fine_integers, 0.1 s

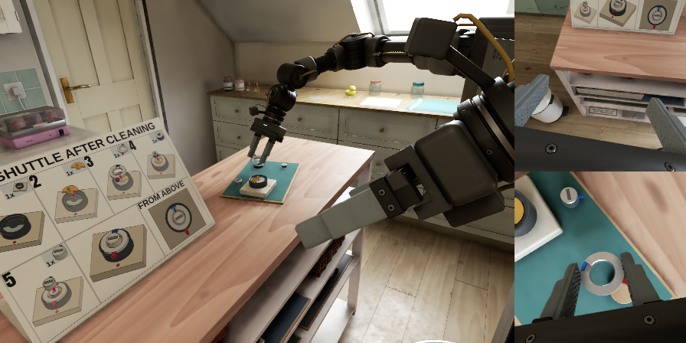R 644 -358 911, 39 34 -86, 79 -60 12, 46. L 452 358 1155, 73 -25 -64, -46 -86 -20, 110. Base. Camera 488 621 1318, 14 -90 -42, -99 -13 -5
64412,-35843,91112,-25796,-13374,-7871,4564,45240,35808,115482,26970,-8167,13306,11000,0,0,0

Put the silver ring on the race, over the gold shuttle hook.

64285,-34850,91820,-27109,-11039,-8333,3564,45227,35819,115485,26970,-8166,13311,11000,-1,0,0
